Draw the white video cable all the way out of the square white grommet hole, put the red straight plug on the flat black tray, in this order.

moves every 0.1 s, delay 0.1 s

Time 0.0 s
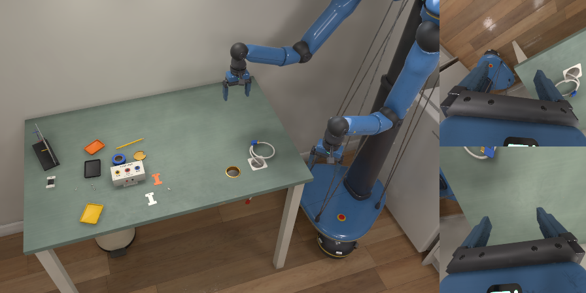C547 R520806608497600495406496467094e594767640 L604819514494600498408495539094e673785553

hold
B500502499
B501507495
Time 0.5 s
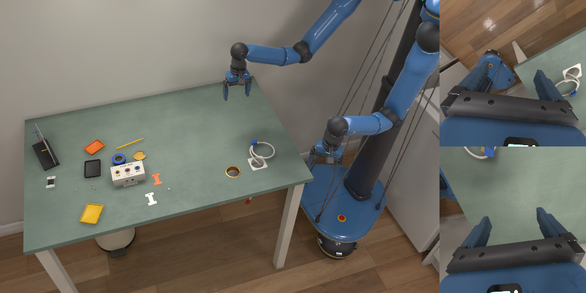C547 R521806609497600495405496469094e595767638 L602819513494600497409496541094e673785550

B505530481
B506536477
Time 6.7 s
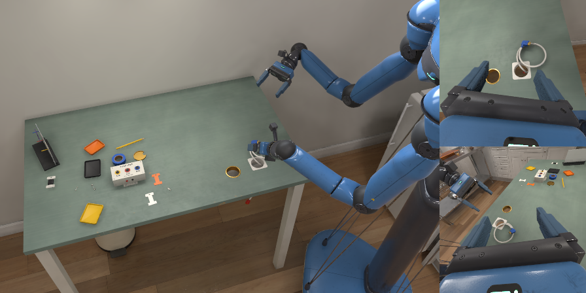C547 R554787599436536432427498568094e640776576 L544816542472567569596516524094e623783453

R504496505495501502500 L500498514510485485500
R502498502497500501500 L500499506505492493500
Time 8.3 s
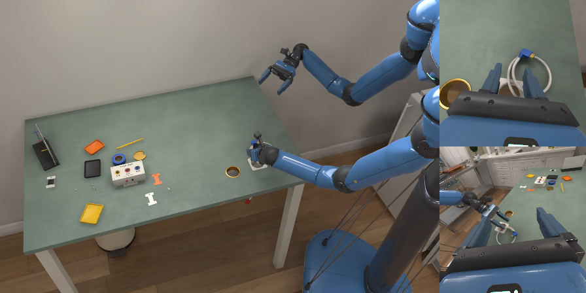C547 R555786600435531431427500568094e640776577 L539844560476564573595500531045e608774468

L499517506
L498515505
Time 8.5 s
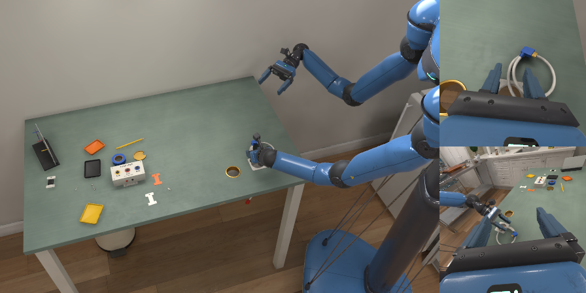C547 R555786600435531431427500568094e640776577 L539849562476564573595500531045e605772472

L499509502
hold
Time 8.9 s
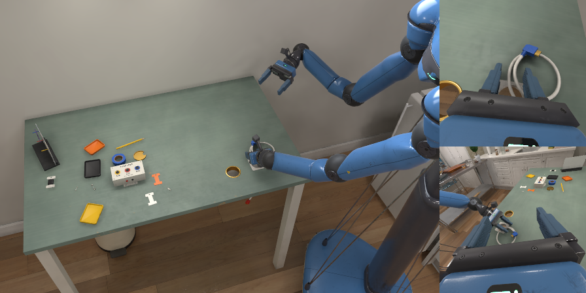C547 R555786600435531431427500568094e640776577 L539850562476564573595500531045e602770474

L500502500500500500460
L500501500500500500460
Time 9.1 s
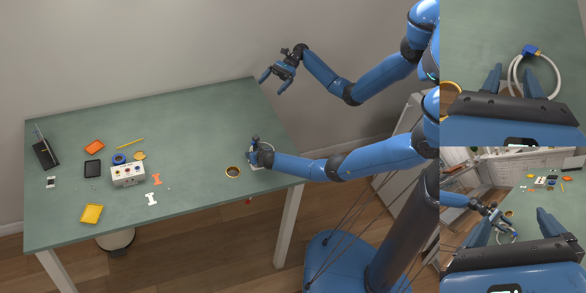C547 R555786600435531431427500568094e640776577 L539850562476564573595500531045e602769474

L500502500499500500460
hold
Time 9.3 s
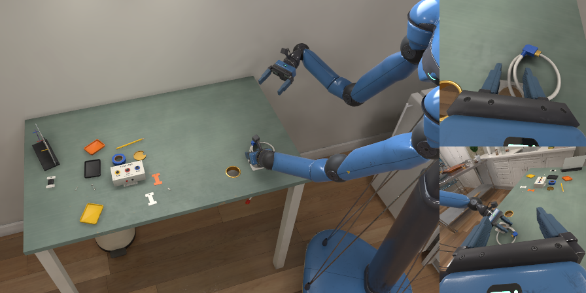C547 R555786600435531431427500568094e640776577 L539850562476564573595500531045e602769474

hold
L500501500500500500467
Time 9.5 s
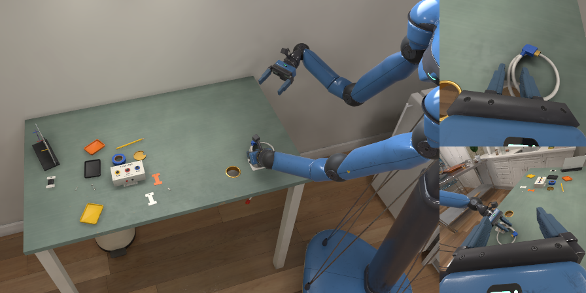C547 R555785600435531431427500568094e641776577 L540850563477564573595500531017e602769474

hold
hold
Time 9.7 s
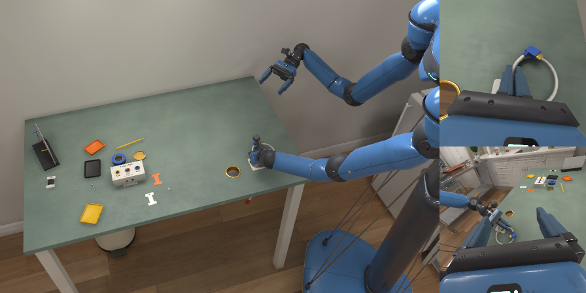C547 R555786600435531431427500568094e640776577 L539850562477564573595500531006e603770474

hold
hold
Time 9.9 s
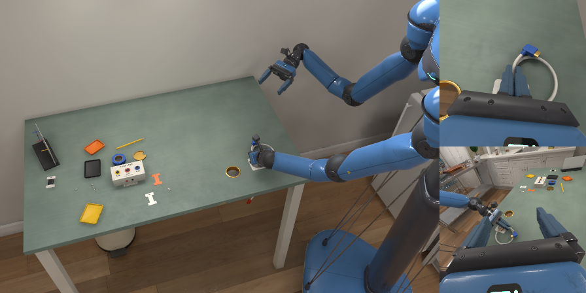C547 R555786600435531431427500568094e640776577 L539850562477564573595500531006e603770474

hold
hold
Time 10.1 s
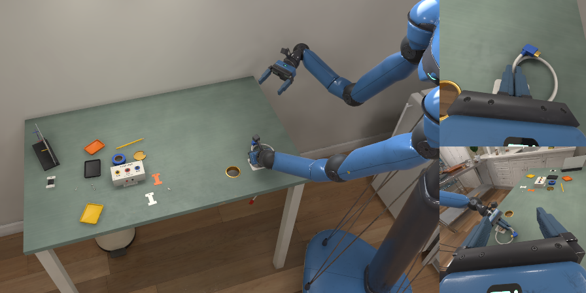C547 R555786600435531431427500568094e640776577 L539850562477564573595500531006e603770474

hold
L500488498
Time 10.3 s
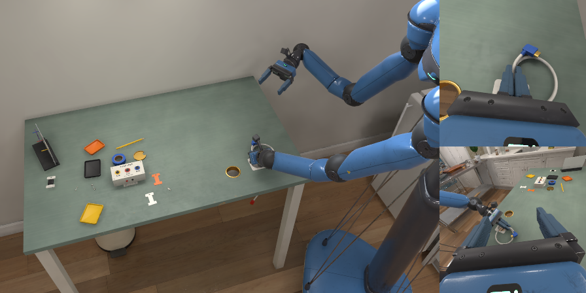C547 R555786600435531431427500568094e640776577 L539850562477564573595500531006e603770474

L501474495
L504464492501501500500
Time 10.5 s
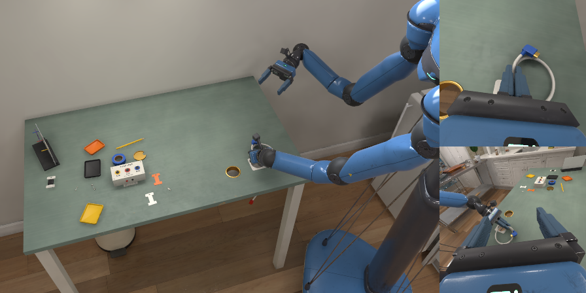C547 R554786600435531430427500568094e640776577 L539845562476565573595500531006e607774470

L506458490
L508456487501502501500
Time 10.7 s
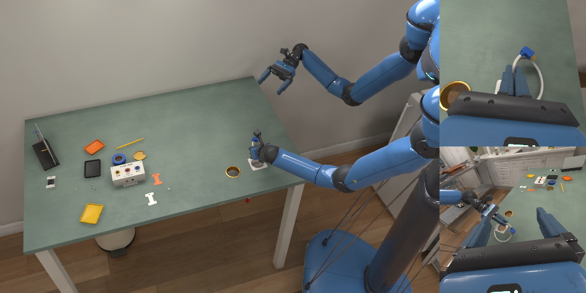C547 R554786600435531430427500568094e640776577 L540836559477564573595500530006e612777465

L510455485502504501500
L512455482504507501500
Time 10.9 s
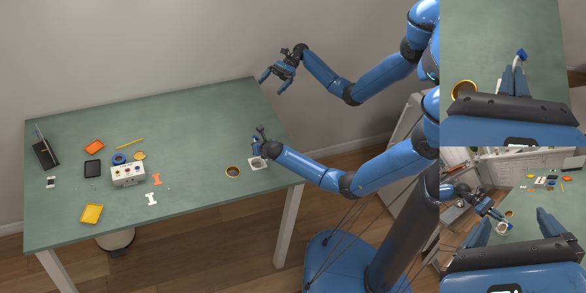C547 R555786600435531430427500568094e640776577 L542826556478563574596500528006e616780460

L514455479505510502500
L516455477505511502500
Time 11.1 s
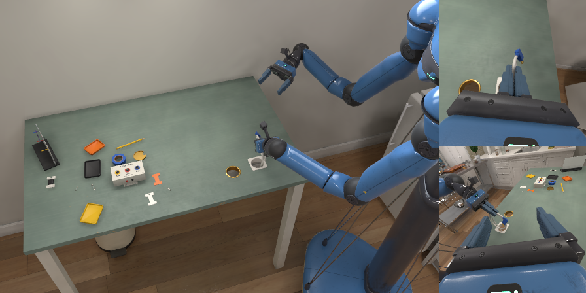C547 R554786600435531430427500568094e640776577 L546813550484559579598501519006e619782456

L517454476506511501500
L517454476506512501500
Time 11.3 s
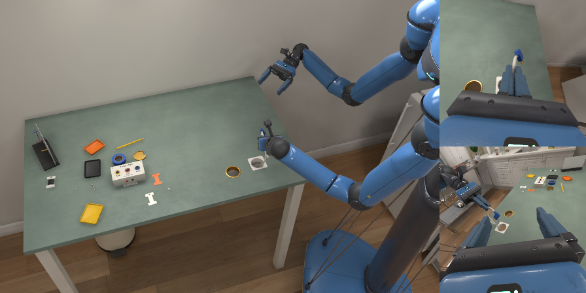C547 R554786600435531430427500568094e640776577 L550803544490556582599502512006e621783452

L517454476506512502500
L517454476506512502500
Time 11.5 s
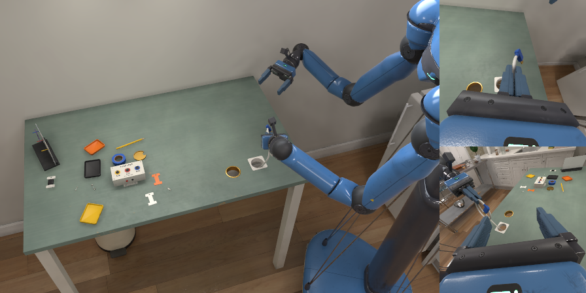C547 R555786600435531430427500568094e640776577 L554793538496552585600503503006e622784450

L517455476506512502500
L517454475506512502500
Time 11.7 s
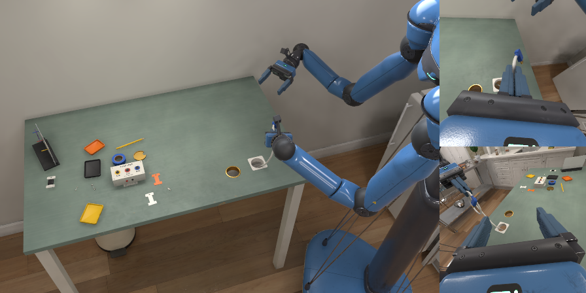C547 R555786600435531430427500568094e640776577 L557783533502549587600505495006e623784448

L517454475506512502500
L516453476505511502500
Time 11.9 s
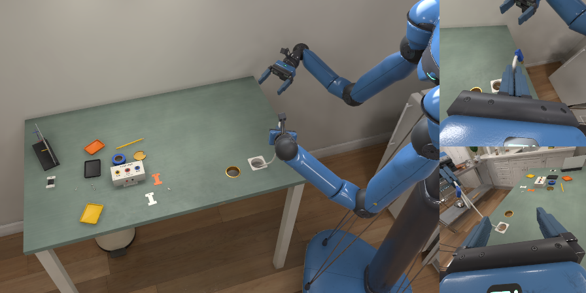C547 R555786600435531430427500568094e640776577 L560775528507546588599506489006e621784447

L515452478505510502500
L512452483505509501500
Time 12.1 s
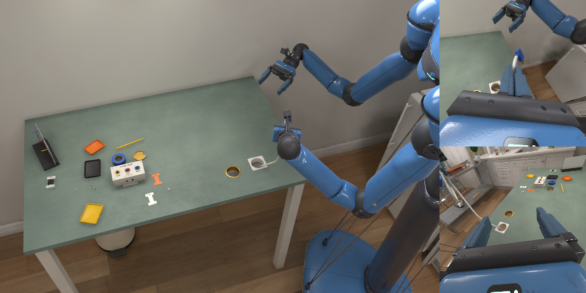C547 R555786600435531430427500568094e640776577 L564762522514543589598509481006e619783447

L509454488505507501500
L505454493504505501500
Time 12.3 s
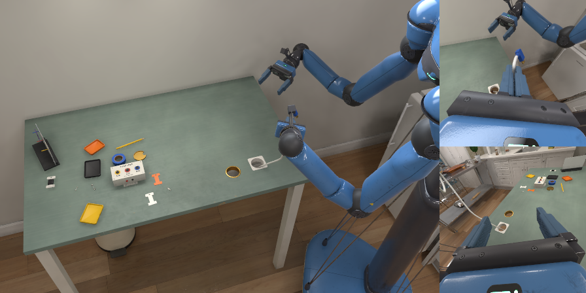C547 R555786600435531430427500568094e640776577 L565755520517540590597510478006e614782448

L502454497504503501500
L501454499504502501500
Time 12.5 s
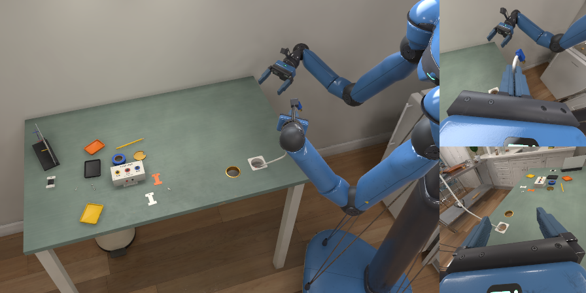C547 R555786600435531431427500568094e640776577 L566745520518538591596511476006e608779449

L501454500
L500454501504501501500
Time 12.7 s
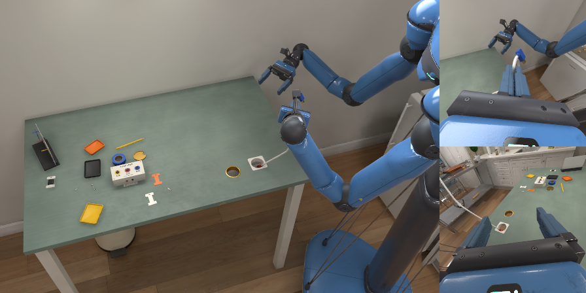C547 R554786600435531431427500568094e640776577 L566735519519537591596512475006e602776451

L498455503505501501500
L495452505505501502500
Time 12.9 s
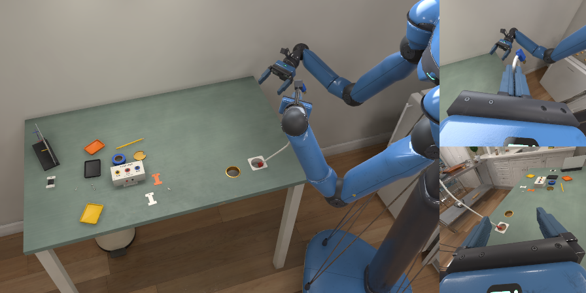C547 R555786600435531431427500568094e640776577 L565725520519534592596514475006e595772453

L492449508506501503500
L488448509507501503500
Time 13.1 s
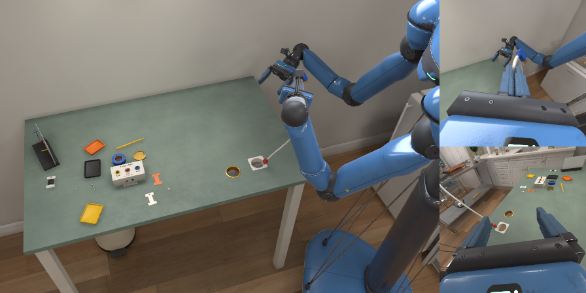C547 R555786600435531431427500568094e640776577 L563710522519530594595518475006e587766456

L485448509508501503500
L476454504507498504500
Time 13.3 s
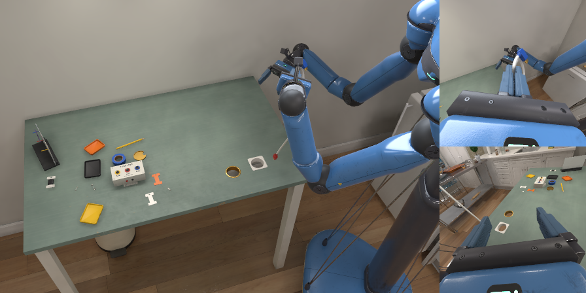C547 R555786600435531431427500568094e640776577 L560702524520526595595521475006e580760458

L466461498506495503500
L457473490504493502500
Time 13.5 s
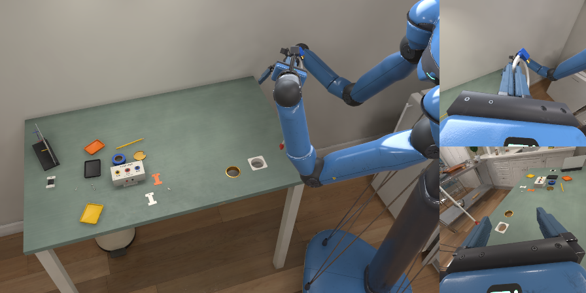C547 R555786600435531430427500568094e640776577 L553693524516522596595524479006e574753458

L451485484502490501500
L449494481501489501500
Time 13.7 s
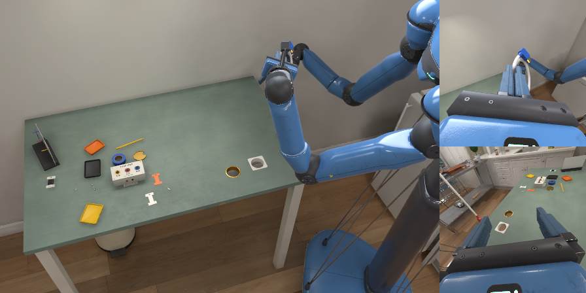C547 R555786600435531431427500568094e640776577 L542689521509521597596525486006e570749455

L448498480501489501500
L449499480501488500500
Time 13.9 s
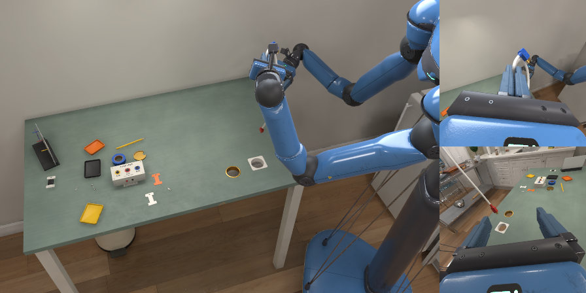C547 R554786600435531431427500568094e640776577 L530689516501521598596526493006e568747452

L449499480500488500500
L449499480500488500500
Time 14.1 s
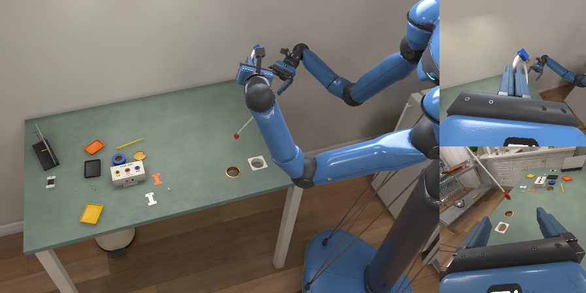C547 R554786600435531431427500568094e640776577 L519689512493521598597526502006e565744449

L449499480500488500500
L451500480500489500500
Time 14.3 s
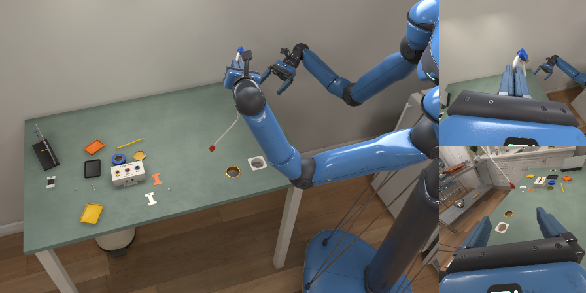C547 R555786600435531431427500568094e640776577 L505688506482521596596525512006e563741446

L455499482500490500500
L465499486500492500500
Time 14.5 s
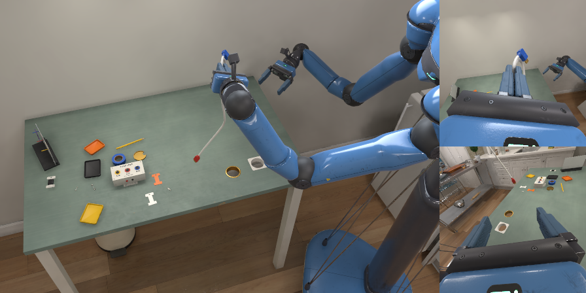C547 R554786600435531431427500568094e640776577 L495688502476521595595525519006e561738444

L475500489500494501500
L486500494500496501500
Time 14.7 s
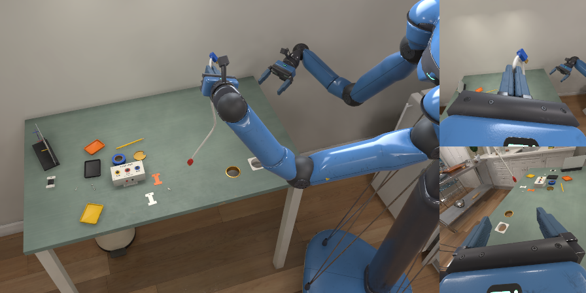C547 R554786600435531431427500568094e640776577 L490688500472521594594526522006e560736443

hold
hold
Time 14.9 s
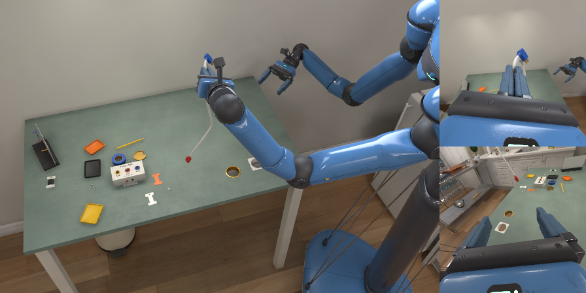C547 R554786600435531431427500568094e640776577 L490688500472521594594526523006e560736442

hold
hold
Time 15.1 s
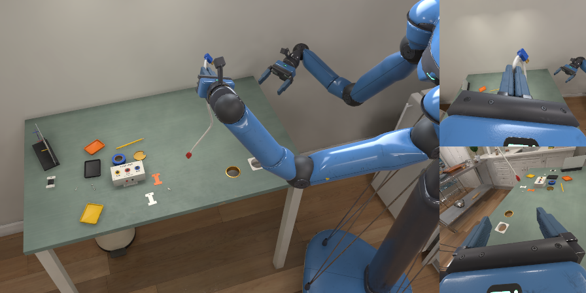C547 R555786600435531431427500568094e640776577 L490688500471521594594526523006e560736442

hold
hold
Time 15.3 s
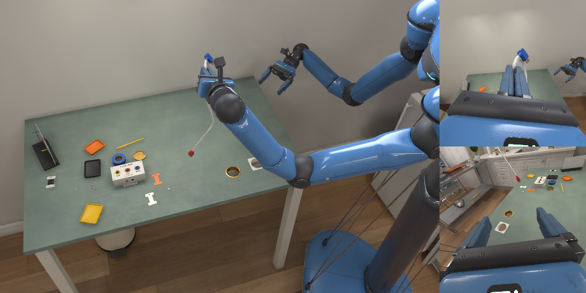C547 R555786600435531431427500568094e640776577 L490688500471521594594526523006e560736442

B501502499
B501506497
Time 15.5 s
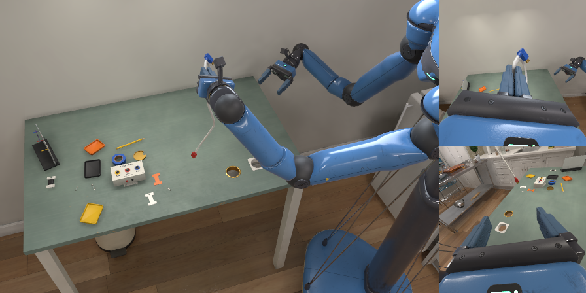C547 R555786600435531431427500568094e640776577 L490688500472521594594526523006e560736442

B502510495
B503513493
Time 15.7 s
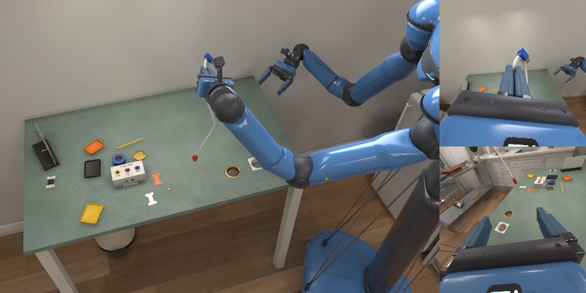C547 R555786599434531431428500569094e640776575 L489688500472521594594526522006e559736441

B504516491
B504519490
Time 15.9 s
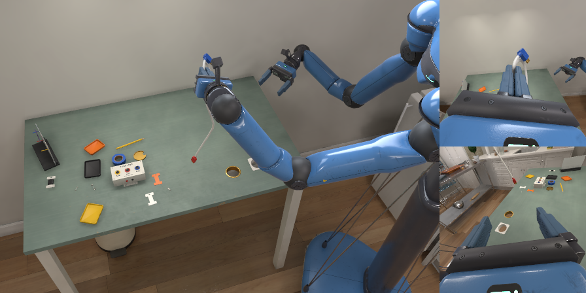C547 R555786597434531432428500570094e640776573 L488688499474521594594526521006e556736440

B505522488
B507526486
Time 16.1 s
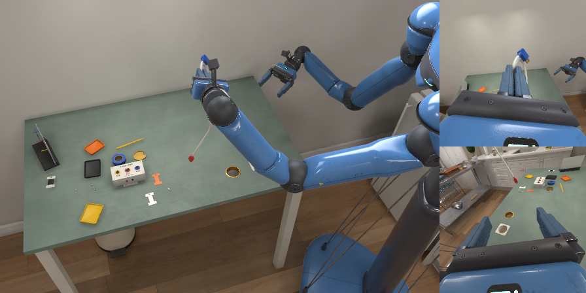C547 R554786595432531433430500571094e639776569 L486688498475521595595526519006e553736437

B508529484
B508532482
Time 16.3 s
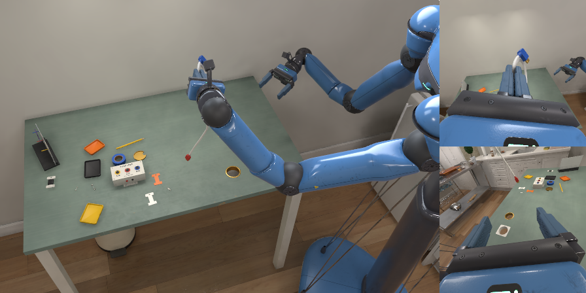C547 R554786592431531435431500573094e638776564 L483688497478521595595526517006e549736434

B508535480
B509538479
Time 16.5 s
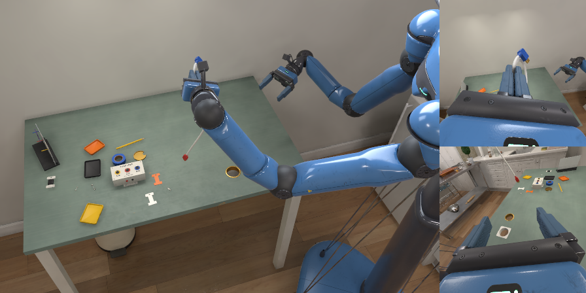C547 R554786587428531438434500575094e637776557 L479688495481521596596526513006e544736431

B510541478
L500499499 B511544476
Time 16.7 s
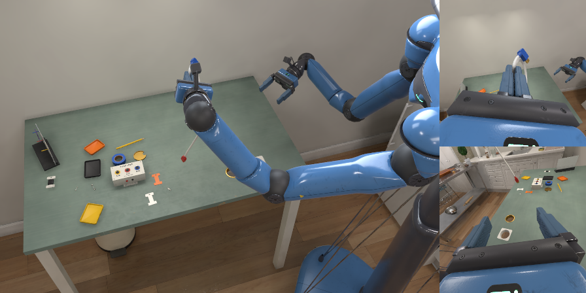C547 R553786584427531439436500577094e635776550 L476688494484521596596526510006e538736427

B512546474
B513549472
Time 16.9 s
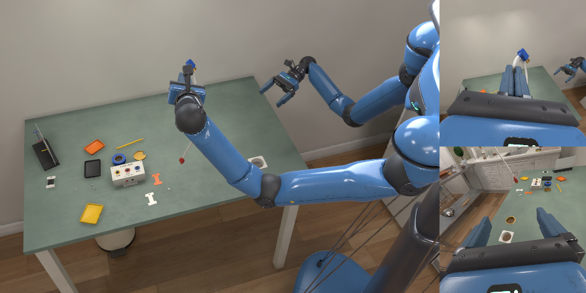C547 R553786579424531443440500580094e633776542 L472688492488521597596526507006e531736423

B513551471
B514554470
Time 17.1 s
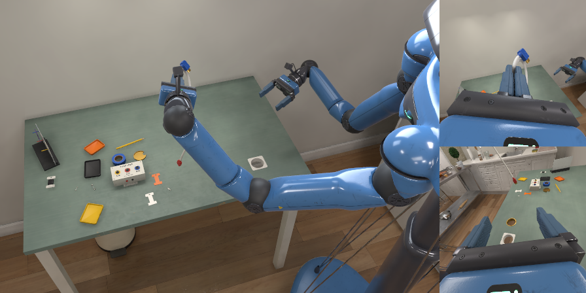C547 R551786573421531447444500583094e630776534 L465688491493521598597526501006e523736419

B515556469
B515558468
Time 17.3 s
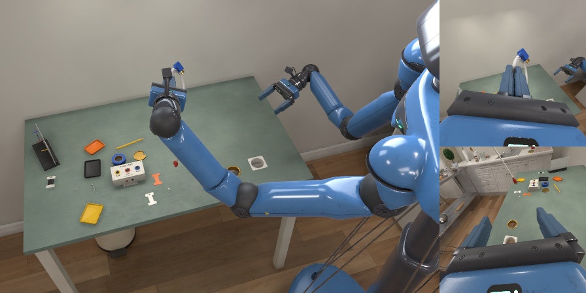C547 R549786567419531451448500586094e627776524 L460688489498521598597526496006e514736415

B515560467
B516562466
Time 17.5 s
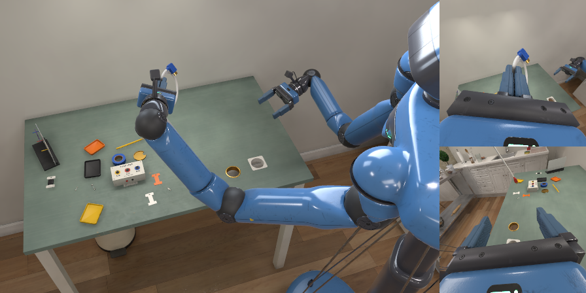C547 R548786562417531454452500588094e622776514 L455688488502521598596526493006e504736411

B517564465
B517565464
